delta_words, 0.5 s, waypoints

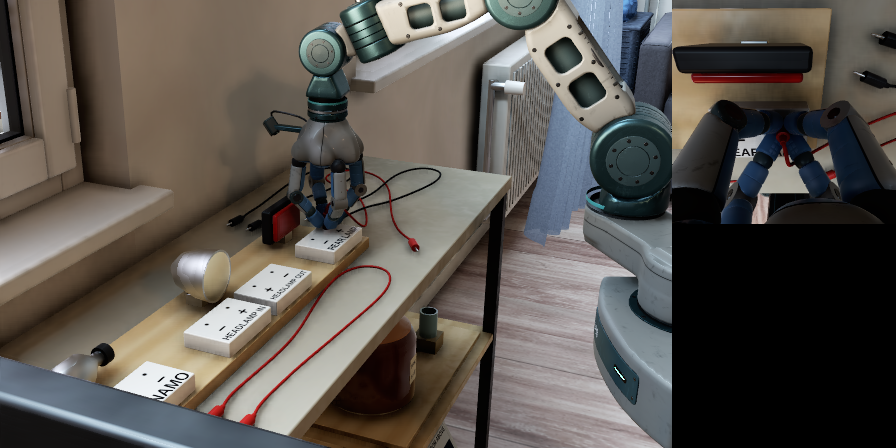R -12 516 1322, 0 100 0, 94 0 35, 7, tips 0 -15 156, 13 0 155, 0 12 155, -13 0 155. Base. Camera 576, 0 37 93, 100 0 0

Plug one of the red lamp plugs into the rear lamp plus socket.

R up 2 tipaway 0 open 16t500493502i509500502m500510503r491500502
